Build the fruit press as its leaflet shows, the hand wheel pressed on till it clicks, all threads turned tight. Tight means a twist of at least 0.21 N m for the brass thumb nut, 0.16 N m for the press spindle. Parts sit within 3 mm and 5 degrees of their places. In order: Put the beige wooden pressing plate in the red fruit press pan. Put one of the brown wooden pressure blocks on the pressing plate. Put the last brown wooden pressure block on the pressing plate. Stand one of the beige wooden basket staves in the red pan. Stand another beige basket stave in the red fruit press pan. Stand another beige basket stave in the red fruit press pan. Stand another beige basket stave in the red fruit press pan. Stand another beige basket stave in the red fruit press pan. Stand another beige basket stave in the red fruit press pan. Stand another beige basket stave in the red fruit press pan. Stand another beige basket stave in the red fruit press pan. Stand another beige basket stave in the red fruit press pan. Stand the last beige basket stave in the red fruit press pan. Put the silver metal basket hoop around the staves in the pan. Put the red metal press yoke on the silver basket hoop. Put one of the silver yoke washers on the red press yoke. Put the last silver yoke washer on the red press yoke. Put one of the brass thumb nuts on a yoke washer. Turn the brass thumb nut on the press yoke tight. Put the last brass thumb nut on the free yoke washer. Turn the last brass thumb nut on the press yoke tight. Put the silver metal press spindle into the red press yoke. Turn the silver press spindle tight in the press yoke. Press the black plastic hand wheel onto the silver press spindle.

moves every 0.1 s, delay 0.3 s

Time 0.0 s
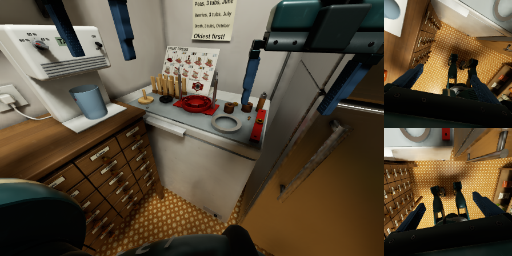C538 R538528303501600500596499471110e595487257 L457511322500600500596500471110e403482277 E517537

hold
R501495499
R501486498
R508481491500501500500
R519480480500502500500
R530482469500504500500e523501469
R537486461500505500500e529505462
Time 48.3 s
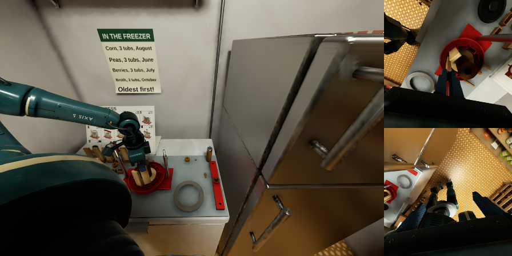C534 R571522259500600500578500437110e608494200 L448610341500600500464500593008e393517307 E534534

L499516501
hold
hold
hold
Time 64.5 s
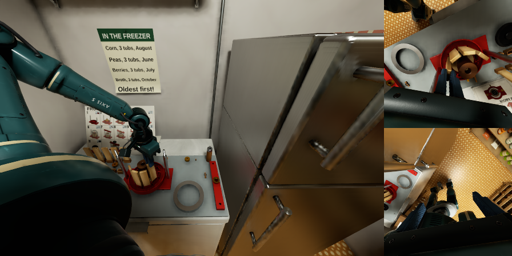C534 R571522259500600500578500437110e608494200 L454608345499600501418499558008e411501315 E534534

L500502500
L500504500
L500505500
L500506500
L500509500e504503506
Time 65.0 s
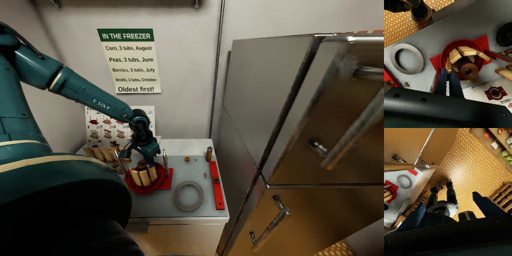C534 R571522259500600500578500437110e608494200 L454609345499600501418499558008e411501316 E534534

L500511500e504504507
L500509500e502504506
L500506500e501503504
L500503500e501501502
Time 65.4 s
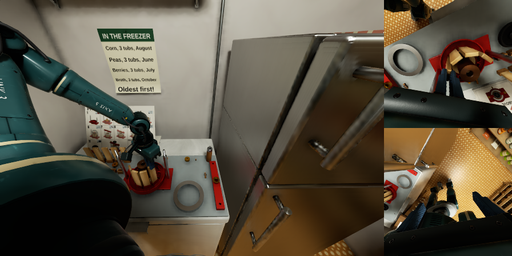C534 R571522259500600500578500437110e608494200 L454612345499600501418499558008e412502318 E534534

hold
hold
L500501500500500499510
L500501500500500499506
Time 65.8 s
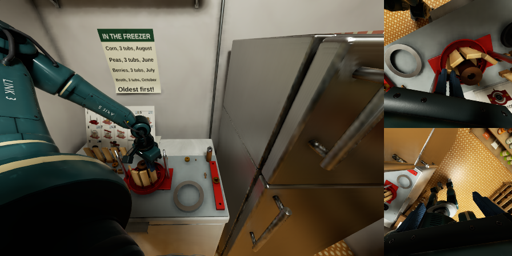C534 R571522259500600500578500437110e608494200 L454614346499600501418499558008e412503319 E534534

hold
hold
L500498500
L500491500
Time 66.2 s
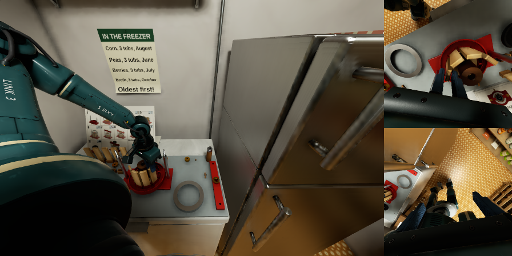C534 R571522259500600500578500437110e608494200 L454615345500600501418499558014e412504319 E534534

L499483501500501500500
L493477505500504500500
L486477510500508500511
L473486520500515500500
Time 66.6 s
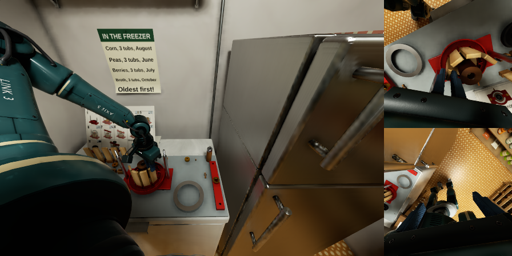C534 R571522259500600500578500437110e608494200 L454612346500600501418499558014e411502316 E534534

L461496530500521501500
L455501534499525501500
L453502536500527500500
L452502536500527500500
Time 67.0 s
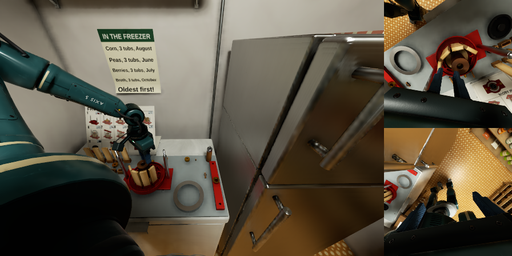C534 R571522259500600500578500437110e608494200 L448604351500600501427499568025e405502311 E534534

L452501536500527501500
L453501536500527501500
L455503534501525501500
L465511527501520501500
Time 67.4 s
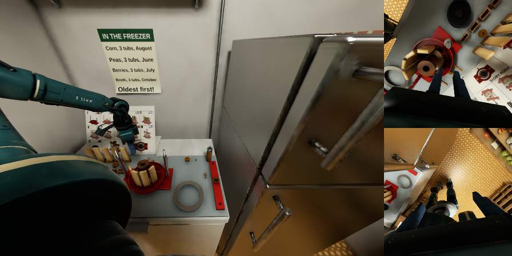C534 R571522259500600500578500437110e608494200 L424605368500600500462500593025e396514309 E534534

L476518519501514501500
L487521509501507501500
L496518503
L500511500
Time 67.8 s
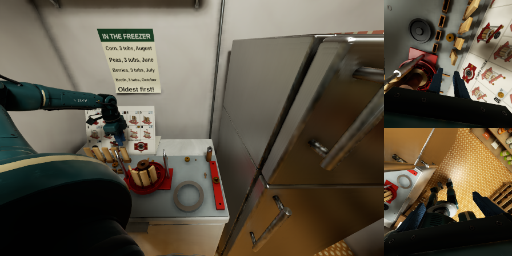C534 R571522259500600500578500437110e608494200 L407608380500600500495500600025e393526313 E534534

L501504500500500500500
hold
hold
hold
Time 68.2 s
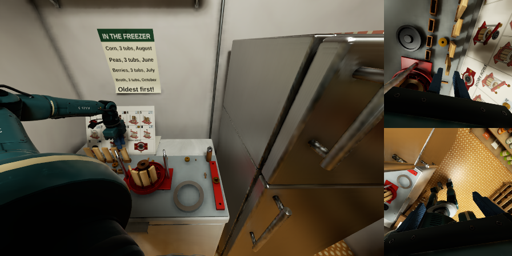C534 R571522259500600500578500437110e608494200 L405614382499600501499499600025e393530314 E534534

hold
L499505501
L499510500500499500500
L500513500
L500512500500499500500
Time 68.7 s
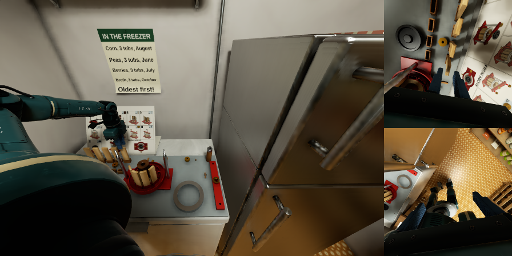C534 R571522259500600500578500437110e608494200 L405615382499600500499500600025e393531314 E534534

L500507500
L500502500500500500475
hold
L500500499
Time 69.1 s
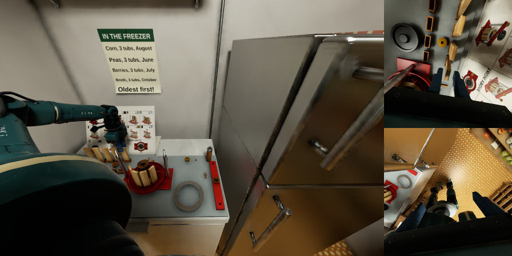C534 R571522259500600500578500437110e608494200 L405620382499600500497500600025e393534314 E534534

hold
hold
hold
L500498500
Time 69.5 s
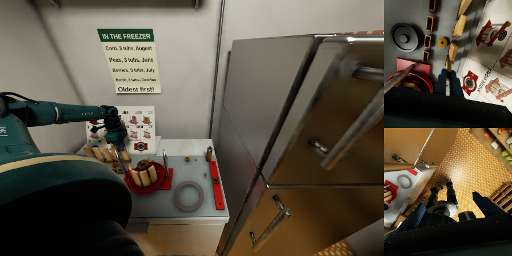C534 R571522259500600500578500437110e608494200 L405620382500600500497500600008e393534314 E534534

L500491500
L500482500
L500472500
L501466499500498500500
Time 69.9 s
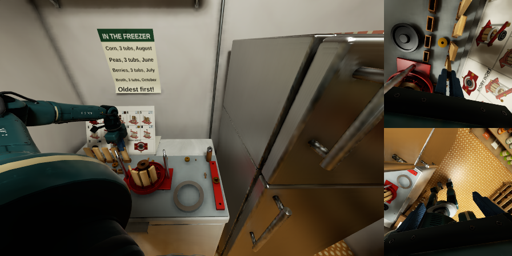C534 R571522259500600500578500437110e608494200 L405618382500600500497500600008e393533314 E534534

L505473494500490500500
L510485487499481500500
L516494482499471500500
L519498477500464500500e507473493
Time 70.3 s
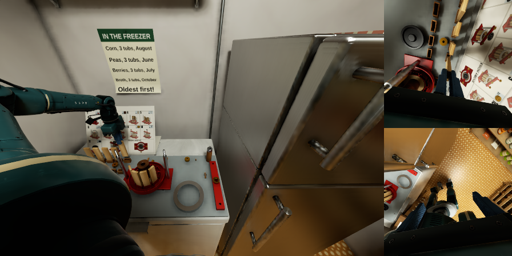C534 R571522259500600500578500437110e608494200 L406606381499600501491499600008e393523312 E534534

L521500474500461500500e510471493
L521500474500460499500e511473494
L521500475500459499500
L521500475500459500500
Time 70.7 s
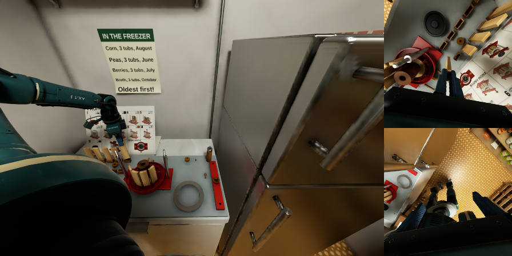C534 R571522259500600500578500437110e608494200 L414604371499600500443499582008e396512309 E534534

L521500475500460500500
L520500476500462500500
L516501480500469500500
L511503486500477500500
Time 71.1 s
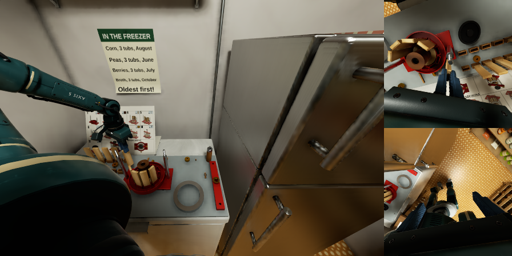C534 R571522259500600500578500437110e608494200 L422604361499600501409499541008e401503307 E534534

L506507493499487499500
L502511498
L500508500500499500500
L500503500
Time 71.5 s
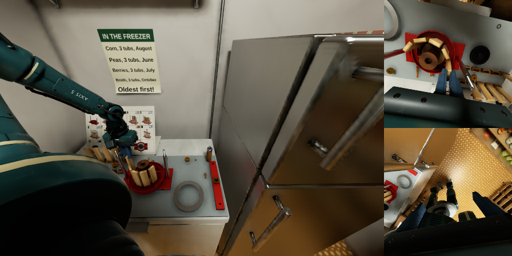C534 R571522259500600500578500437110e608494200 L429606354499600501400499499008e409495308 E534534

hold
hold
L500502500
L500504500
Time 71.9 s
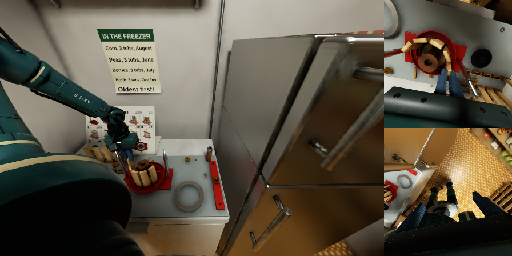C534 R571522259500600500578500437110e608494200 L429608354500600501400500498008e409496309 E534534

L500505500
L500507500
L500509500
L500510500
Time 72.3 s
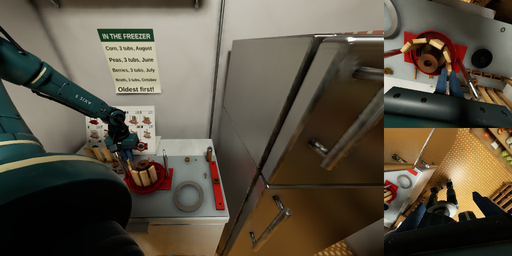C534 R571522259500600500578500437110e608494200 L429609354499600501400500499008e409496310 E534534

L500509499
L500507500
hold
hold
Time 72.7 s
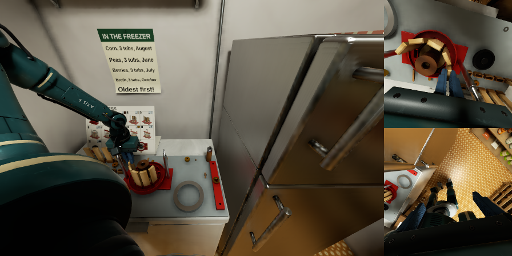C534 R571522259500600500578500437110e608494200 L429614353499600501400499499008e410499313 E534534

hold
L500500500500500500510
L500500500500500500506
hold
hold
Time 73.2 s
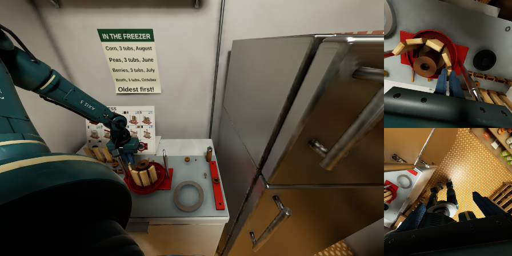C534 R571522259500600500578500437110e608494200 L429614354499600501400499499009e410499313 E534534

L500495500
L500485499
L500468500
L499451500
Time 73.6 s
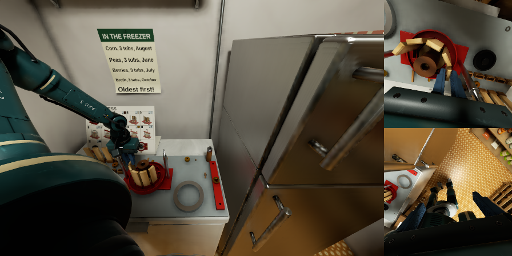C534 R571522259500600500578500437110e608494200 L429614354499600501400499499014e410499313 E534534

L491444501500495500500e488484461
L479448503500486500500e478497461
L463461505499476500511e479504469
L448478507499467500500
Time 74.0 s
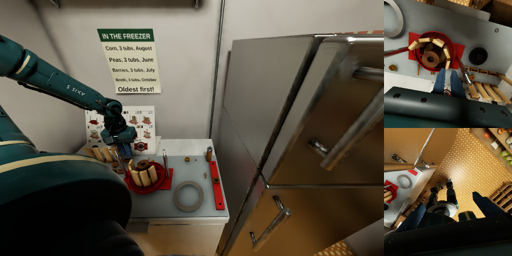C534 R571522259500600500578500437110e608494200 L428598353499600501400499498014e409493304 E534534

L439491509500461500500
L435497509500459500500
L435500509500459500500
L434501509500458501500
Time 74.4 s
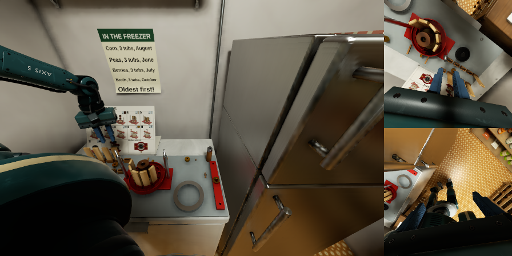C534 R571522259500600500578500437110e608494200 L406583356500600501413501451025e401492290 E534534

L435503509500459501500
L437506509500460501500
L444518508500464501500
L456535506500473501500
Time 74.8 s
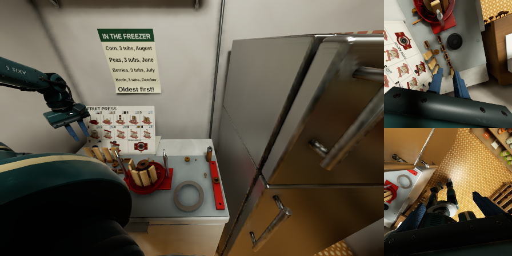C534 R571522259500600500578500437110e608494200 L378583360500600501459501409025e399496294 E534534

L472549504500483501500
L488558502500492501500
L497553501
L500539500
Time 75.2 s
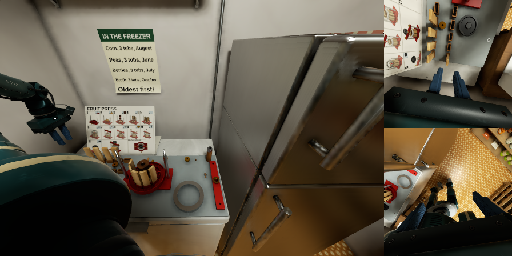C534 R571522259500600500578500437110e608494200 L358596362500600501500501400025e394510303 E534534

L500521500
L501509500
hold
hold
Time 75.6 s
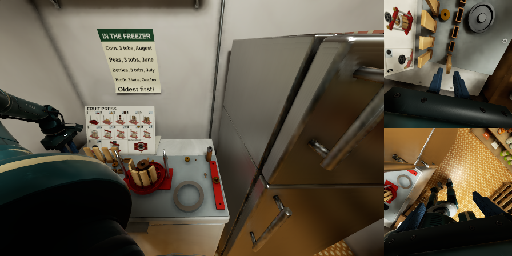C534 R571522259500600500578500437110e608494200 L357613362499600501502501400025e392519307 E534534

hold
L500506500
L500511499
L500513499
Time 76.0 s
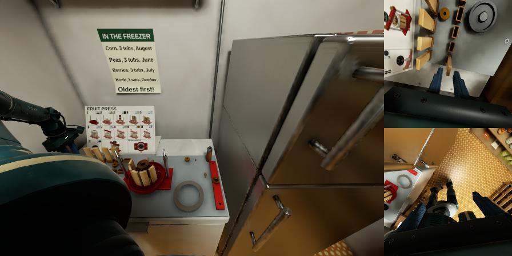C534 R571522259500600500578500437110e608494200 L357614363499600501502501400025e392520308 E534534

L499512500
hold
L500502500500500500475
hold
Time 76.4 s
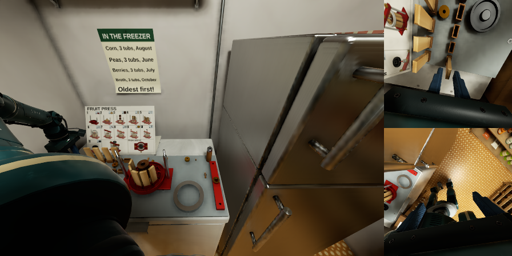C534 R571522259500600500578500437110e608494200 L357618362499600501502501400025e392522308 E534534

hold
hold
hold
hold
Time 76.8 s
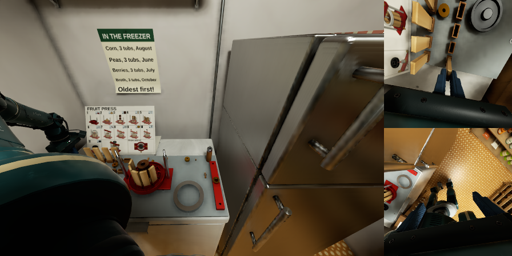C534 R571522259500600500578500437110e608494200 L357619362499600501502501400009e391524309 E534534

L500498500
L500489500
L500477500
L500459500
L502445500
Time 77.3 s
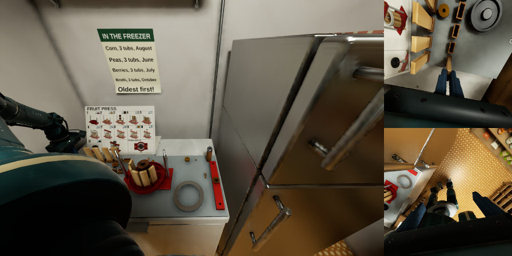C534 R571522259500600500578500437110e608494200 L357619362499600501502501400008e391523309 E534534

L510440501500504499500
L522446502500510499500e509469484
L539461504500517500500
L553478506499523500500
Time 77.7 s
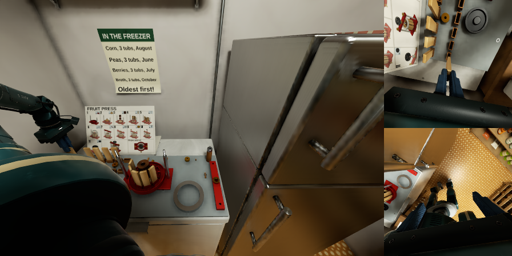C534 R571522259500600500578500437110e608494200 L359596363499600501499501400008e395509304 E534534

L561490508499528500500
L564498508500529499500
L565501508500529499500
L565500507500529499500
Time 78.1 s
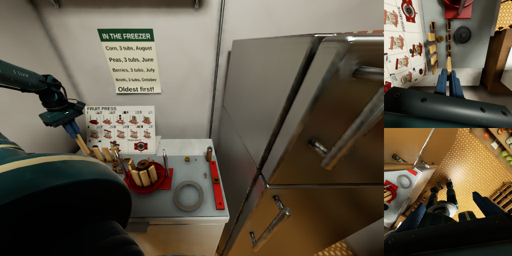C534 R571522259500600500578500437110e608494200 L381584365499600501467500406008e400498299 E534534

L565500505500529499500
L565500502500529500500
L564500496500529500500
L563500490500529499500
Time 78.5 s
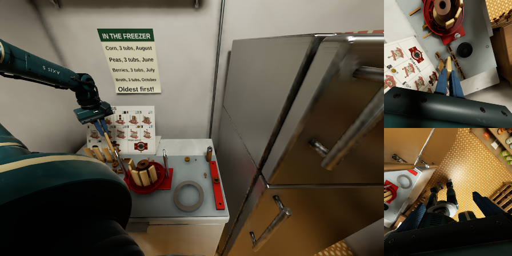C534 R571522259500600500578500437110e608494200 L409584368500600501429500430008e405494302 E534534

L562500482500528499500
L558502476500527499500e501502505
L551512474500524499500e498508510
L541525476500519499500
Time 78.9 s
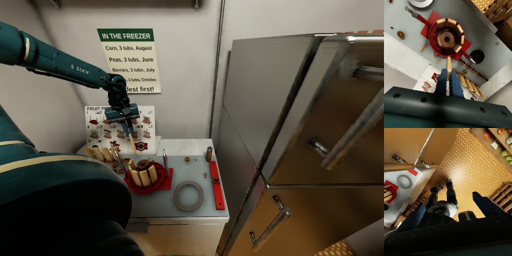C534 R571522259500600500578500437110e608494200 L438584364499600501406499467008e410492305 E534534

L526541484500512499500
L514550492500507499500
L505542497
L500527499
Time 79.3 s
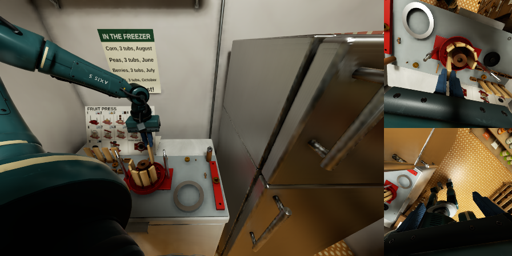C534 R571522259500600500578500437110e608494200 L456595355499600501400499496008e413496312 E534534

L499512500
hold
hold
hold
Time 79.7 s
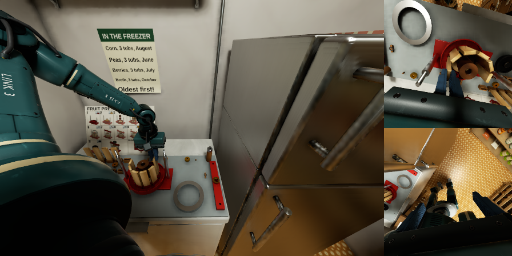C534 R571522259500600500578500437110e608494200 L457608354500600501400500499008e416501320 E534534

L500502500
L500504500
L500506501
L500507501
L500509500
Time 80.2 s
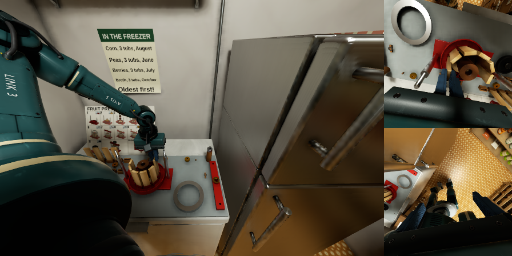C534 R571522259500600500578500437110e608494200 L457609354500600501400500499008e416501320 E534534

L500510499
L500509499
L500506500
L500503500
